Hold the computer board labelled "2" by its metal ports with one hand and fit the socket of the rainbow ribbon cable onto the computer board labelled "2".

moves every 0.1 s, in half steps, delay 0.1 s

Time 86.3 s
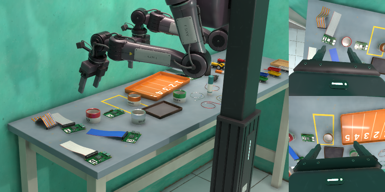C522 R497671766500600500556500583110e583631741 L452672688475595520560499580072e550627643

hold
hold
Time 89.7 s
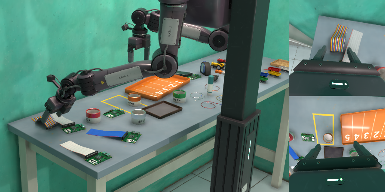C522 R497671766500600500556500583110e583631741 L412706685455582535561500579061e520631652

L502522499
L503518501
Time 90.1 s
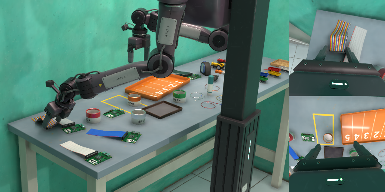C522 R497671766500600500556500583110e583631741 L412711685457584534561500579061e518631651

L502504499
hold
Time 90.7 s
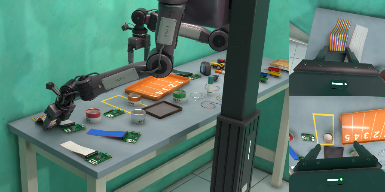C522 R497671766500600500556500583110e583631741 L412712685456584533561501579061e517631651

hold
L502498499500500500490
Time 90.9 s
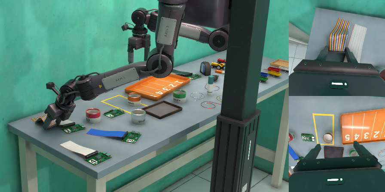C522 R497671766500600500556500583110e583631741 L412712685457584533561500579055e517631651

L502498499500498500490
L502498499500498500490
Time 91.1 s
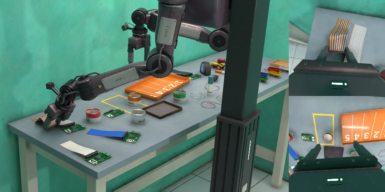C522 R497671766500600500556500583110e583631741 L412712685457584533561500579055e517631651

hold
hold
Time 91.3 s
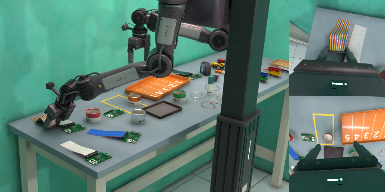C522 R497671766500600500556500583110e583631741 L412712685457584533561500579055e517631651

hold
hold
L503488501
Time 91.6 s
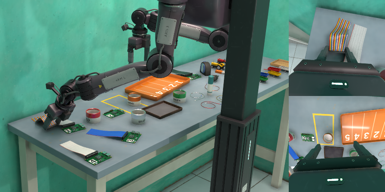C522 R497671766500600500556500583110e583631741 L412712685457584533561500579055e517631651

L503476501497500499500
L504458500495500494500
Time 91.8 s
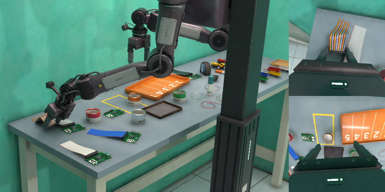C522 R497671766500600500556500583110e583631741 L412710685457584532561501579055e518631651

R502500499500500500460 L504438500494500492500
R501502497501496502460 L506422499493502490500
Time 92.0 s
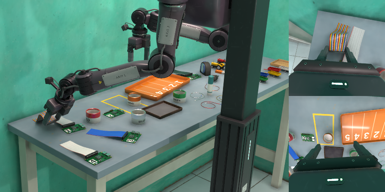C522 R497671766500600500556500583110e583631741 L412703685459586530561501580055e520631652

R498506492503492505460 L507416501492502488500
R496512482504484509500 L510418506489500487500
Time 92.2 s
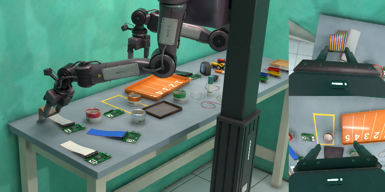C522 R497672765499600501554500584100e584631741 L413694685463589528561500579055e520631652

R492518475505478511460 L519426517490500489500
R490522469507472514462 L533440537493502490500
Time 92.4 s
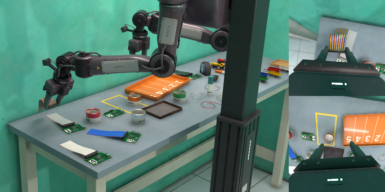C522 R496674762495600503547500588071e586631741 L414686686467591524561501579055e520631653

R487526464508468516500 L546454555494504492500
R486528462507468519500 L557466568495504494500
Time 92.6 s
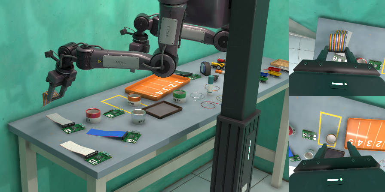C522 R494677758488599505536500593053e590632742 L419681692470593523562501578055e522631653

R486528462505468520500 L563474576495504494500
R486526460503466521500 L567476579495504494500
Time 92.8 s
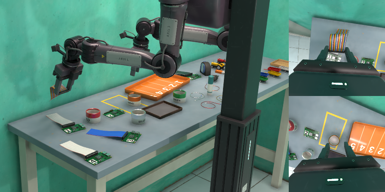C522 R492680754481598505524500597048e593631743 L426678700473594521563501578055e523631652

R486526460502466519500 L567476579495504494500
R486528458501468520500 L564478578497506493500
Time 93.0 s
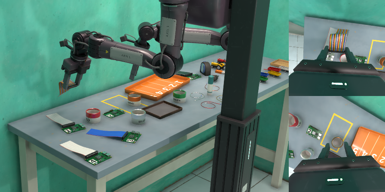C522 R490683750473596503511500599048e595631744 L434676709475595519564501577055e523631650

R486528458501468520500 L564478578497506493500
R487526460500466518500 L565476580495504494500
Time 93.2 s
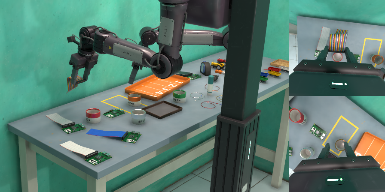C522 R488687745466594500498500600048e597631745 L440673718478596518566501575055e522631650

R487524464498466519500 L564478578496504495500
R489526468495466518500 L561490566496504495500
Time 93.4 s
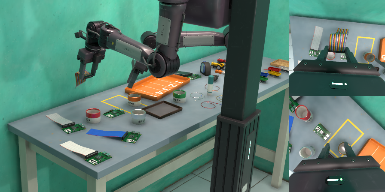C522 R487689742462592496489500599048e598631745 L446671724480596517567501575055e520631650

R491526476496466515500 L554502554497504495500
R493524481495466513500 L545526534
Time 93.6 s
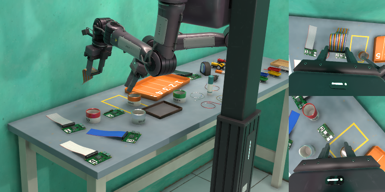C522 R485693738456589488472500596048e598631746 L454671732482597515568501573055e517631652

R493522486495464513500 L536550514499502498500
R493522486493464514500 L528568493
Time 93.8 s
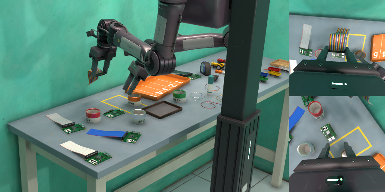C522 R485695737454586480460500591048e597631746 L458677734483597515568501573055e517631651

R493524486493464512500 L521576483498500496500
R495524485492466511500 L519574480494500492500
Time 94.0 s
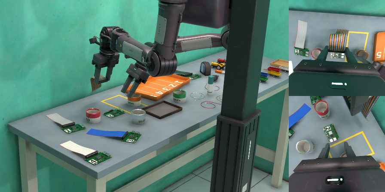C522 R484698735453583471447500585048e594631749 L460685733484598514568501573055e519631649

R494522487492466511500 L518564482488500488500
R497518488493470508500 L516552483482500482500
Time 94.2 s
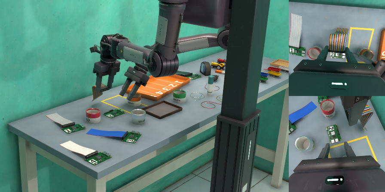C522 R483701734454580463437500578048e590631751 L462693731488599510568501573055e519631651

R498514492495476507500 L515542486478500477500
R499508494495486504500 L515532489478500477500
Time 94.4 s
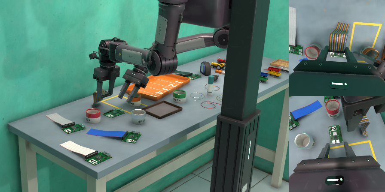C522 R482702733456578456430500571048e587630753 L463698729497600501569501573055e518631655

R501504497498492501500 L513524489482500480500
L509516491489500485500
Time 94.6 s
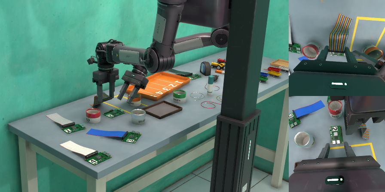C522 R482703733457578454428500569048e586630754 L464701728505600494569501573055e516630660

L506508495494500492500
L503502496
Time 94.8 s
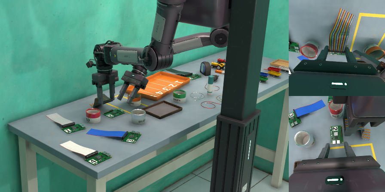C522 R482703733457578454427500569048e586630754 L465702728508599491569501573055e515629662

hold
hold
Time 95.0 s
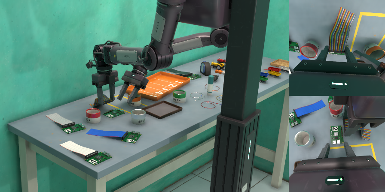C522 R482703733457578454427500569048e586630754 L465702728509599491569501573055e515629662

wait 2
R501498497
L499500498
R503498496
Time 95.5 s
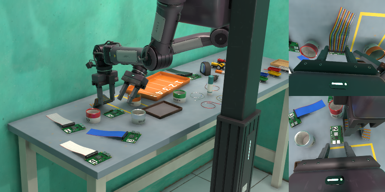C522 R482703733457578454427500569048e586630754 L465702728508599491569501573055e514629662

L501498497
hold
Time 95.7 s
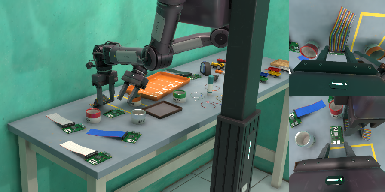C522 R482703732457578454427500569048e586630754 L464702728508599491569501573055e514629662

hold
R501504497 L504504498
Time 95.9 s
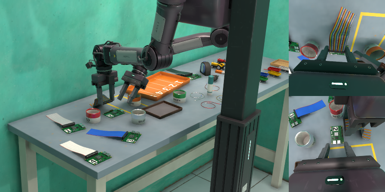C522 R482703732457578454427500569048e586630754 L465702728508599491569501573055e515629662

R498510496 L506508495
R497518493 L508514494
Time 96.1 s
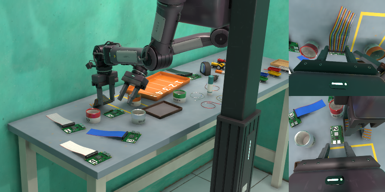C522 R482704732457578454427500569048e585630754 L465703727508599491569501573055e515629662

R496524491 L506518495
R496524491501500502500 L506516495
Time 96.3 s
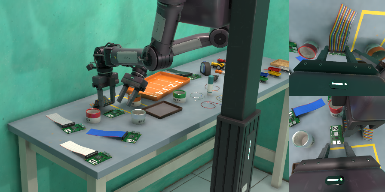C522 R482707731457578454427500569048e584630754 L466706727508599491569501573055e515629662

R495522494 L503512496
R497518493 L504508498
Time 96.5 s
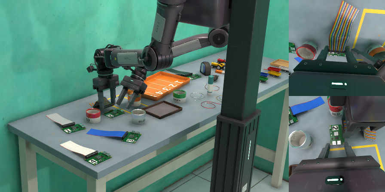C522 R481710731457578454427500569048e583630753 L466707726508599491569501573055e515629662

R497514495 L502502499
R500508496
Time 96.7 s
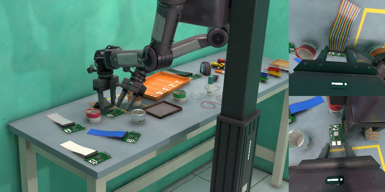C522 R480712730457578454427500569048e581630753 L466708727508599491569501573055e515629662

R501502497
hold
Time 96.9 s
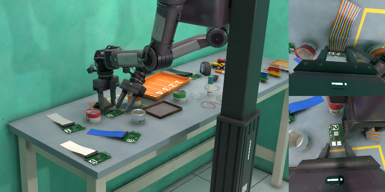C522 R480712730457578454427500569048e581630753 L466708727508599491569501573055e515629662

R502500499500500500460
R502500499500500500460
R500498500500500500460
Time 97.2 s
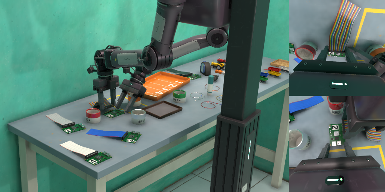C522 R480712730457578454427500569044e581630753 L466708727508599491569501573055e515629662

R500498500500500500460
R502498499500500500469
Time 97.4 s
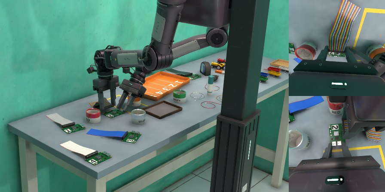C522 R480712730457578454427500569030e581630753 L466708727508599491569501573055e515629662

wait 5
L502500499500498500500
L502502499
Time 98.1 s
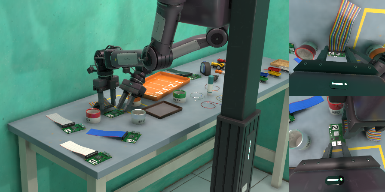C522 R480712730457578454427500569030e581630753 L466708727508599491569501573055e515629662

L500502500
L499504498499500498500
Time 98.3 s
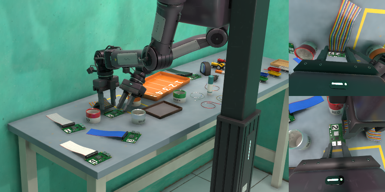C522 R480712730457578454427500569030e581630753 L466708727509599491568501573055e515629662

L501506497
L502506499500498500500
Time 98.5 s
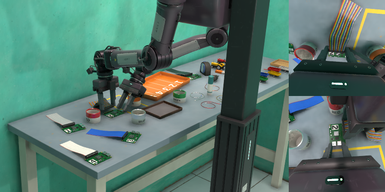C522 R480712730457578454427500569030e581630753 L466709726510599491568500573055e514629663

L502510499
L502512499
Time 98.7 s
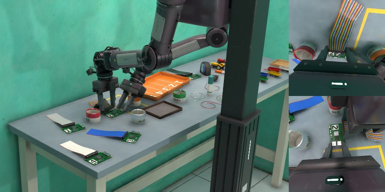C522 R480712730457578454427500569030e581630753 L466710727509599491567500574055e514629663

L502512499
L502514499
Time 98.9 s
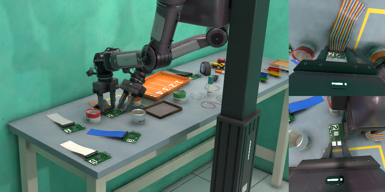C522 R480712730457578454427500569030e581630753 L466711727509599491567500574055e514629663

L501516497
L501518497
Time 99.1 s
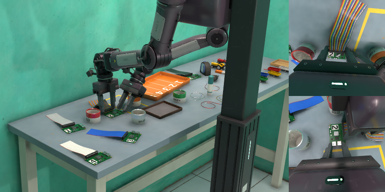C522 R480712730457578454427500569030e580630753 L466711727510599490568501574055e513629664

hold
L501516497
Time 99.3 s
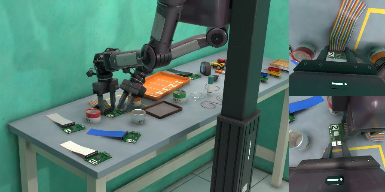C522 R480712730457578454427500569030e580630753 L466711727510599490568500574055e513629664

hold
L501514497
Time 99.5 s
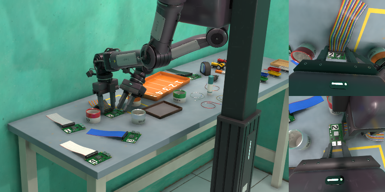C522 R480712730457578454427500569030e580630753 L466711727510599490568500574055e513629664

L501508497
L501502497
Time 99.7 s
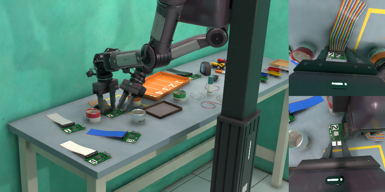C522 R480712730457578454427500569030e581630753 L466711727510599490568501574055e513629664

L501500497
L501498497501500502510
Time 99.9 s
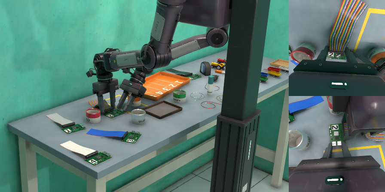C522 R480712730457578454427500569030e581630753 L466711727510599490567501574055e513629664

L503498496501500502507
hold
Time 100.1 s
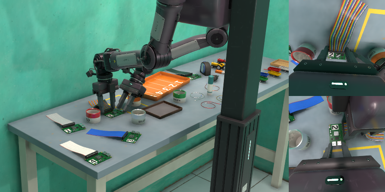C522 R480712730457578454427500569030e581630753 L466711727509599491567501574055e514629663

L502498499
hold
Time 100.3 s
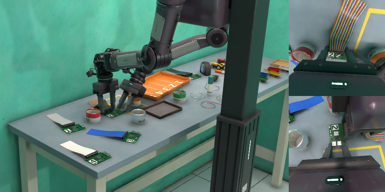C522 R480712730457578454427500569030e581630753 L466711726509599491567501574064e514629663

hold
L502496499
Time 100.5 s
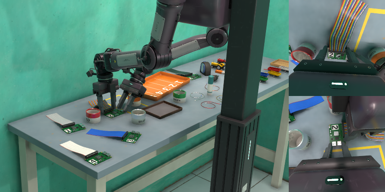C522 R480712730457578454427500569030e581630753 L466711727509599491567501574062e514629663

L502488499
L501482497
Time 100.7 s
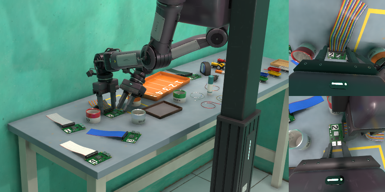C522 R480712730457578454427500569030e581630753 L466711727509599491567501574062e514629663

L501480497
L504484498503500501469
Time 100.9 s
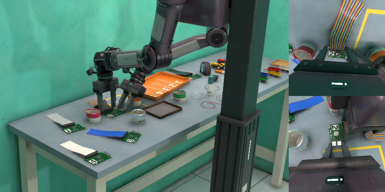C522 R480712730457578454427500569030e581630753 L466709727509599491567501574062e515629662

L505492497508502507500
L507498492511502513500
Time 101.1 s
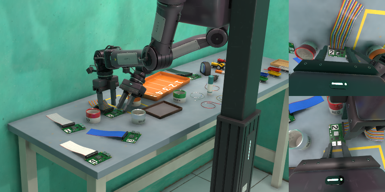C522 R480712730457578454427500569030e581630753 L466707727508599493567500574062e516630660

L505498493510500511500
L505498496508500507500
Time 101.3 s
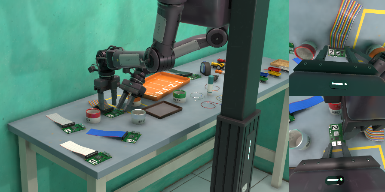C522 R480712730457578454427500569030e581630753 L467707726503600497568501573046e518631656

hold
R500500500
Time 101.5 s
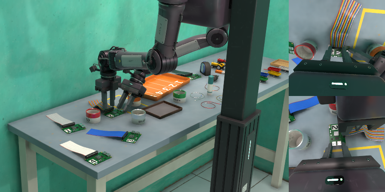C522 R480712730457578454427500569030e581630753 L467707725501600499568500573031e519631655

hold
L502498499500500500495
